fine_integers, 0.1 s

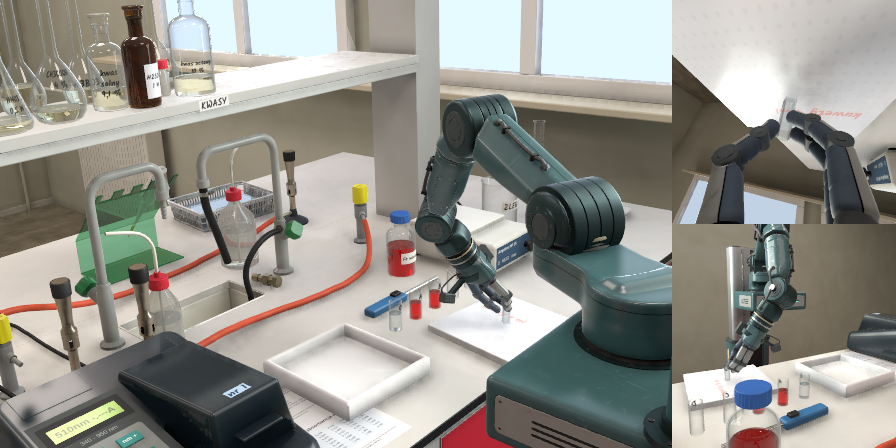R 444 -317 56, -30 -48 -83, 95 -26 -19, 7, tips 0 -11 122, 10 9 122, -10 11 123. Camera -260 819 688, 66 -67 -33, -72 -69 -5
44447,-31658,5560,22016,17764,-8268,681,0,-1111,12234,967,895,12247,-967,1126,12345

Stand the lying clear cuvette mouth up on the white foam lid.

44460,-31654,5546,22015,17762,-8252,0,0,-611,12034,967,595,12147,-967,526,12145
